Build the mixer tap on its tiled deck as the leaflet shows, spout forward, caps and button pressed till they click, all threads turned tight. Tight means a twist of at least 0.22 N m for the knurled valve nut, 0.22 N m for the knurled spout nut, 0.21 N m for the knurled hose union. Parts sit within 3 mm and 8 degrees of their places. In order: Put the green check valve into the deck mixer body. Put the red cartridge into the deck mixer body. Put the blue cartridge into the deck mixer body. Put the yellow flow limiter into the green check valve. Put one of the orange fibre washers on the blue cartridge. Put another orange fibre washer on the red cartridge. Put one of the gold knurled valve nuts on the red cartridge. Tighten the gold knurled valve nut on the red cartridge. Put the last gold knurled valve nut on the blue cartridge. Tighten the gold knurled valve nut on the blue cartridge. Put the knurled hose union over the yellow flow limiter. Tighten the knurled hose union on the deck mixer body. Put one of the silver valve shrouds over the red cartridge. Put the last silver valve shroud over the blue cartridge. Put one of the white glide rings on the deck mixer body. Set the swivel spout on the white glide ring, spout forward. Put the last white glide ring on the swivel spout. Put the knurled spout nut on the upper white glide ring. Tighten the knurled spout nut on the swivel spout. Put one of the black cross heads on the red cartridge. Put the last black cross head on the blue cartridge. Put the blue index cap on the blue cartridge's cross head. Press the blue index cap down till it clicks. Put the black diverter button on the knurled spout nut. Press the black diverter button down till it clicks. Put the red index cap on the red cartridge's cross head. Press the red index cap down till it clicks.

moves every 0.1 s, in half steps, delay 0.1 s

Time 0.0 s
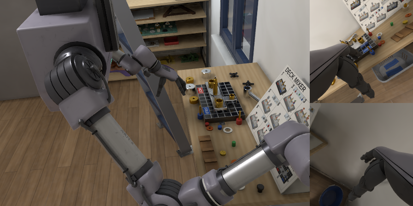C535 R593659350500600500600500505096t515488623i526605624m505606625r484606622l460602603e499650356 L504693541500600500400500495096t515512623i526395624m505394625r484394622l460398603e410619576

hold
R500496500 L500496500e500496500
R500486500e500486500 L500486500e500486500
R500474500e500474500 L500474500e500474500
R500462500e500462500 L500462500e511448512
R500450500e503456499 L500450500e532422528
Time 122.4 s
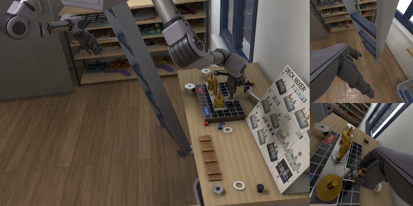C535 R575701546499600499533501595025t514526624i522566625m505566625r488543556l472540550e521611474 L413669621548584476510467406096t515512623i526395624m505394625r484394622l460398603e353599540

R500500502502586498500
R500500502500588498500
R502502500500596498500
R502502500500594498500
R502500500500558498500
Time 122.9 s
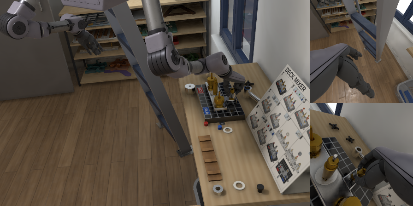C535 R575702546499600500591501542025t514526624i522565625m505566625r488543556l472540550e501622480 L412669621548584476510468406096t515512623i526395624m505394625r484394622l460398603e353599540

R502500500500524498500
Rt505527491i499486495m500489496
hold
R502502500498510500500t504519495i499490497m500492498
R502502500498550500500t501506499i500497499m500498499
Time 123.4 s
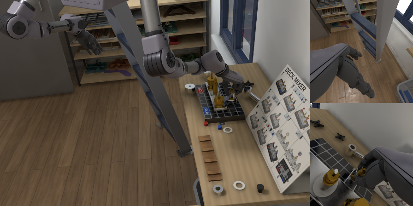C535 R575702546500600500597500522025t514526624i522565625m505566625r488543556l472540550e497625486 L413669621548584476510468406096t515512623i526395624m505394625r484394622l460398603e353599540

R502504500500592500500t499500500i500501500m500501500
R502504500500612500500t499500500
R500502498500618500500t500500499i500501500m500501500
R500500498498618500500i500501500m500501500
R500498500498616500500t501498499i500503500m500504500
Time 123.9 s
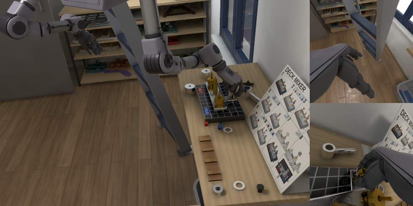C535 R575702546500600501582501443029t513523624i522567625m505567625r488543556l472540550e496633503 L413669621548584476510468406096t515512623i526395624m505394625r484394622l460398603e353599540

R502498500498616500500t501495500i501508500m500507500r500499503l500499503
R500498500498598500500t502494500i501507500r500498506l501498505
R502496502498518500500t502497501r500498507l501498507
R500496502498438502500t501500501i500501500r500498506
R496500500498398502500r500499505l500500504
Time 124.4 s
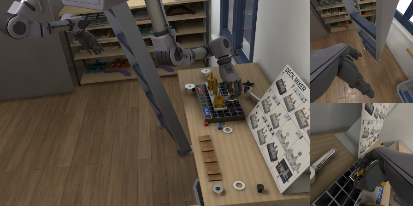C535 R576701546500600501538500407042t515518624i523575625m505574625r489541562l473538556e505635520 L413669621549584476510468406096t515512623i526395624m505394625r484394622l460398603e353599540

R498500502500390500500l500500502
R500498502500390498500
R498498500500386498500
R498498500502386500500
R498500500502388500500
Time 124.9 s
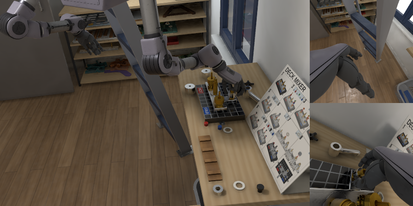C535 R575702547499600499599501489040t515519625i523575625m505574625r489540566l473538559e495629494 L412669621548584476510467406096t515512623i526395624m505394625r484394622l460398603e353599540

R498498500502388500500
R498496502502398500500
R503492508502436498500
R508492517l500500501
R506496528502496500500
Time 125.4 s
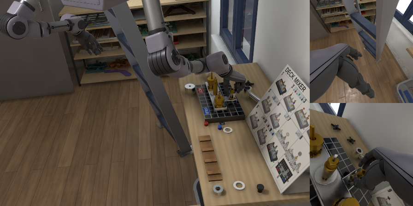C535 R575701547500600499585500553040t515519625i523575625m505574625r489540566l473538559e502622481 L413669621549584476510467406096t515512623i526395624m505394625r484394622l460398603e353598540

R511498529
R525498530
R536498525t500505499
R545498506t499508499
R543498484t497510499
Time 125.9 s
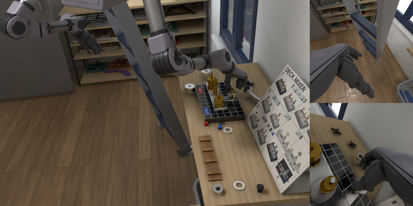C535 R581701555500600501585500553044t520515625i523575625m505574625r489540566l473538560e506625487 L412669621548584476510468406096t515512623i526395624m505394625r484394622l460398603e353599540

R529498461t494509499
R510500451498498500500
R484502451t490497500
R465506463t492491500
R455506490t495489501
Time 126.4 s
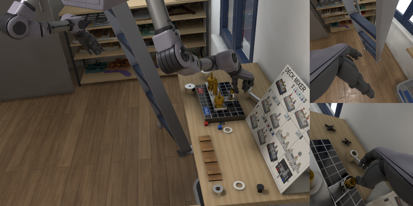C535 R584700547500600500584500554029t513530623i523575625m505574625r489540566l473538560e509621482 L413669621549584476509467406096t515512623i526395624m505394625r484394622l460398603e353598540

R457504514t499487501
R471502535t503489502
R490502545t506494501
R516500541t507499501
R534498527t507505500
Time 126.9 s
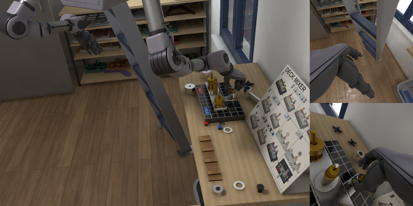C535 R577701552500600500584500554049t511511624i523575625m505574625r489540566l473538560e503623483 L412669621548584476510468406096t515512623i526395624m505394625r484394622l460398603e353599540

R545496506t505509500
R545496486t501513500
R531498465t497515500
R512500451t493511500
R488502449t491503500
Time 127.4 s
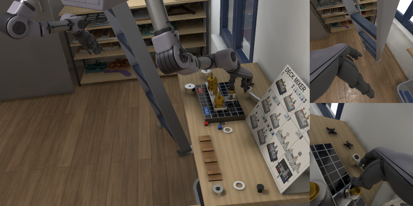C535 R585700552500600501585499553035t526525624i523575625m505574625r489540566l473538560e509624486 L413669622548584476510468406096t515512623i526395624m505394625r484394622l460398603e353599540

R464508459t490495500
R452510484t489490501
R453508510t492482503
R465508531t497477504
R480510542t501476503
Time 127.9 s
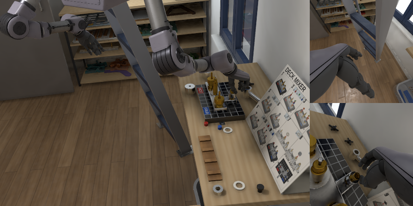C535 R579699548501600499584500554032t502528622i523575625m505574625r489540566l473538560e504621481 L413669620549584476509467406096t515512623i526395624m505394625r484394622l460398603e353599540

R502512542t508482503
R523512530t513492502
R535510509t516501503
R536508493t517511502
R526510478t519519502
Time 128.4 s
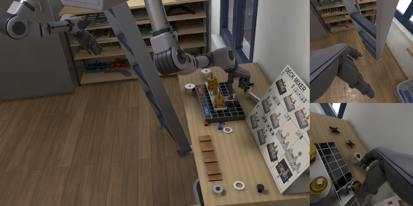C535 R582699552499600498584502554063t507497623i523575625m505574625r489540566l473538560e507624486 L412669620548584476510467406096t515512623i526395624m505394625r484394622l460398603e353599540

R511510465t514526501
R492510457t509530499
R472512456504492496500t505532498
R460516481502462496500t498528497
R457520510502434496500t495519498
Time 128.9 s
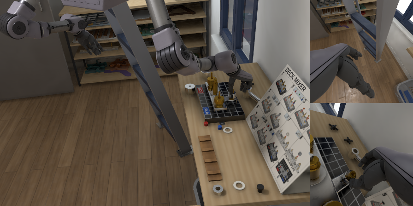C535 R580699544498600499581502558038t527522623i523575625m505574625r489540566l473538560e509618478 L413669621548584476510467406096t515512623i526395624m505394625r484394622l460398603e353599540

R464520521502420498500t494509500
R477520512502422498500t497504501
R489518507502438498500t499500502
R494518503504470500500t499498503
Rt499496503
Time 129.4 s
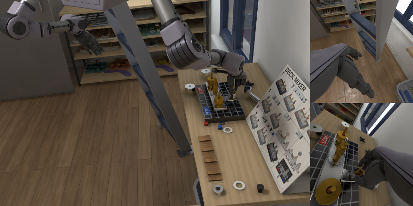C535 R575699546500600499533501594029t517530622i523575625m505574625r489540566l473538560e518612473 L413669621549584476510467406096t515512623i526395624m505394625r484394622l460398603e353598540

R494520499502500500500t499494503
Rt498493503
Rt498491503
R492516497502484500500t497490502
R492504495500454500500t497488502
